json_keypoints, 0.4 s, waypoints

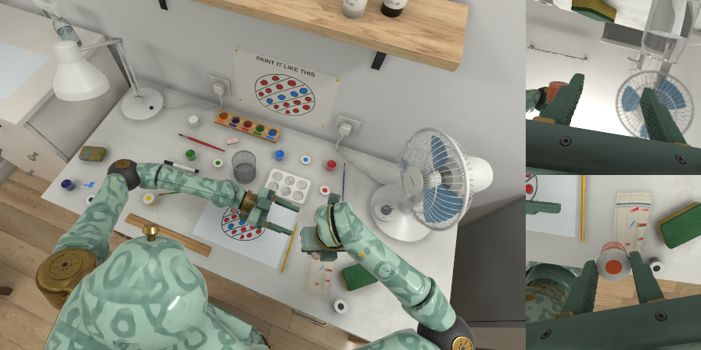R 423 -211 955, 0 -1 -100, 43 -90 1, 37. L 492 -116 878, 9 -98 -18, 100 9 -1, 64. Base. Camera 204 -147 1700, 42 18 -89, 42 -91 1
{"right": {"points": [422.8, -210.8, 1074.7, 410.7, -185.8, 954.5, 435.1, -237.1, 954.8]}, "left": {"points": [481.0, 1.2, 899.7, 533.4, -112.6, 877.7, 449.7, -120.1, 878.1]}, "base": [0.0, 0.0, 0.000]}

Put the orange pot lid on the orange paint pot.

{"right": {"points": [487.2, -146.6, 1074.0, 466.4, -136.4, 954.0, 508.8, -156.1, 954.0]}, "left": {"points": [481.2, 1.5, 899.5, 533.5, -112.3, 877.4, 449.9, -119.8, 877.8]}, "base": [-0.1, 0.2, 0.000]}
